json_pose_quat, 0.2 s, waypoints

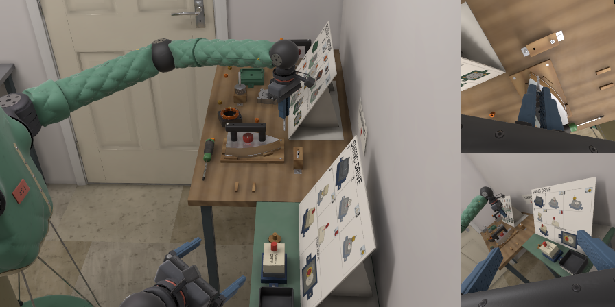R 710 -487 317, 61 76 -22, 71 -65 -27, 110. L 924 260 178, 0 1 -100, -68 -73 -1, 8. Base. Camera 756 -1247 1151, -1 80 -60, 100 -3 -5
{"right": {"position": [0.710, -0.487, 0.317], "rotation": [0.347, -0.745, -0.237, -0.518], "gripper": 0.110}, "left": {"position": [0.924, 0.260, 0.178], "rotation": [0.004, -0.931, 0.366, -0.001], "gripper": 0.008}, "base": [0.000, 0.000, 0.000]}

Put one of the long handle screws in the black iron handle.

{"right": {"position": [0.709, -0.487, 0.318], "rotation": [0.346, -0.745, -0.238, -0.518]}, "left": {"position": [0.882, 0.273, 0.201], "rotation": [0.003, -0.966, 0.258, 0.001], "gripper": 0.000}}
